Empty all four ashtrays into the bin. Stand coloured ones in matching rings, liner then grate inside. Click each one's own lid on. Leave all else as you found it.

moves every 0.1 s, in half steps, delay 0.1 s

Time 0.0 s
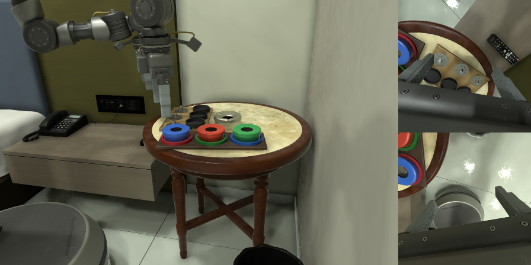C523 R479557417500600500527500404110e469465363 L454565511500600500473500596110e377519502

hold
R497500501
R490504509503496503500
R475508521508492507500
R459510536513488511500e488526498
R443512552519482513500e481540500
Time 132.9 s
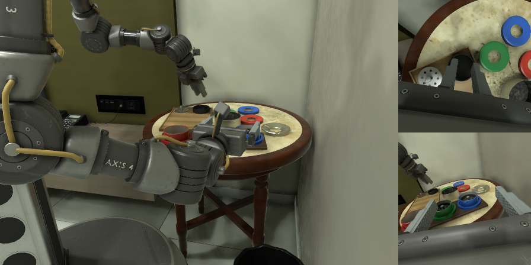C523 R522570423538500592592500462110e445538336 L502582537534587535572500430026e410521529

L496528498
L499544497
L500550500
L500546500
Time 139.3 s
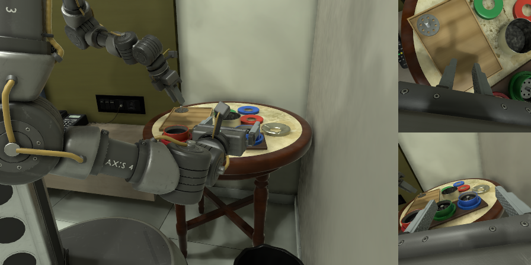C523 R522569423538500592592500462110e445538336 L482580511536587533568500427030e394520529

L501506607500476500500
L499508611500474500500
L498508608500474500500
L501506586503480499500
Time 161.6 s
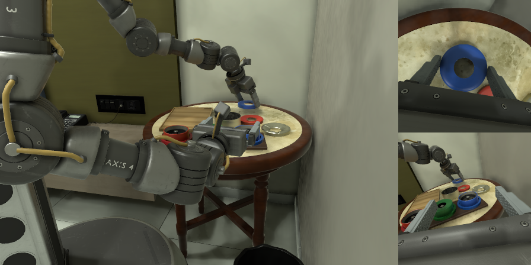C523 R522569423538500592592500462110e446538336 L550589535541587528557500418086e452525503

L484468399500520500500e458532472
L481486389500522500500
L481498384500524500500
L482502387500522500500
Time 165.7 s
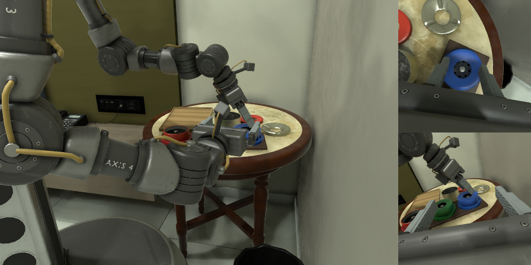C523 R522570423538500592592500462110e445539336 L538585462550587506511500401052e439535487

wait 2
L498510499
L498520499
L499524502e497502492
L502520501e500500491
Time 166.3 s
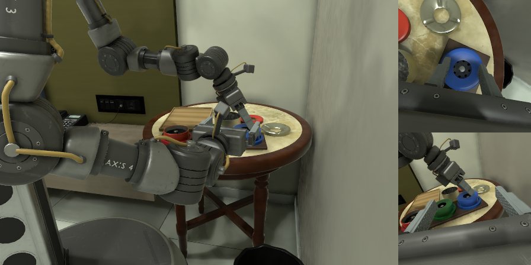C523 R522570423538500592592500462110e445539336 L538587462550587506511500401052e439535487

L500520500
L498524499
L500528500
L500530500
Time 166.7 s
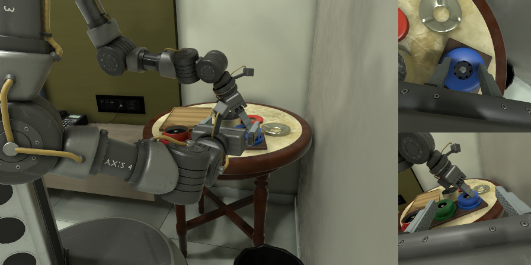C523 R522569423538499592592500462110e446538336 L538588462551586506511500401052e439535487

hold
hold
L500522500
L498512499
L498500499
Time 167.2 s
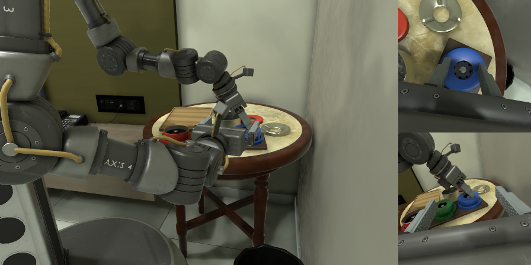C523 R522569423538500592592500462110e446538336 L538588462551586506511500401052e439535487

L498488499
L498478499499500502500
L500476500
L500486500
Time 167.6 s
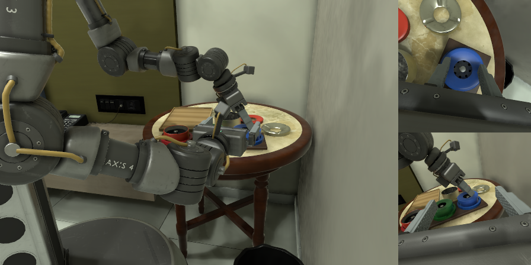C523 R522569423538500592592500462110e445538336 L538586462549587505511500401052e439535487

hold
hold
hold
L508494506500498500540
L518488514500498500540
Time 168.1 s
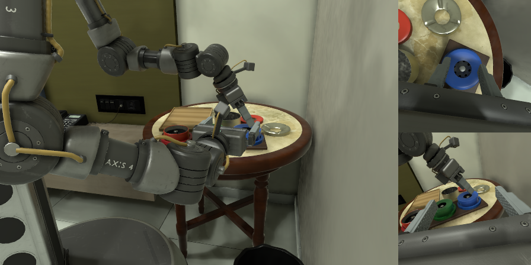C523 R522569423538500592592500462110e445538336 L538584462549587506511500401052e439535487

L537486530500494500540
L557490545500490500540e543486493
L571494558500488500500e558478493
L578498561500488500500e567470497
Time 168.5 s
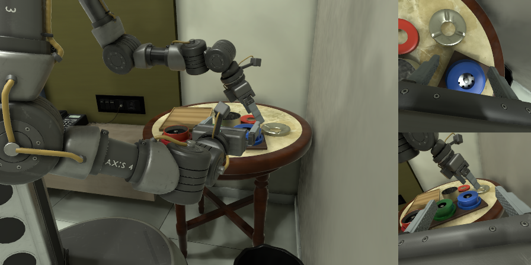C523 R522569423538500592592500462110e445538336 L548582470549587508516500401104e448532486

L574500561500488500500e567466501
L566500553500490500500e563466502
L548500539501492498500e548470501
L531500525501494498500e530480502
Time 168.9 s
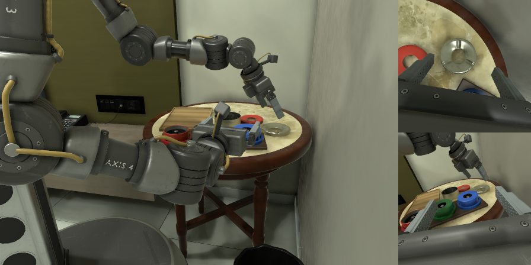C523 R522570423538500592592500462110e445538336 L563582481548587512524500403110e461525486

L512500512e515490500
Le504498500
hold
hold
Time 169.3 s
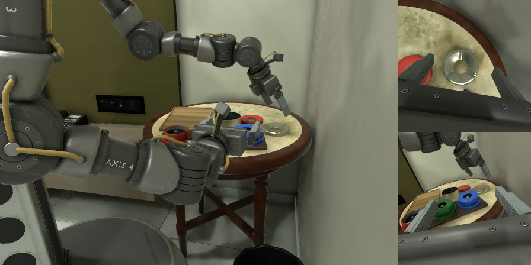C523 R522570423538500592592500462110e446538336 L565582484548587513526500403110e462524486

L499512502
L501524503
L502540501
L500550500
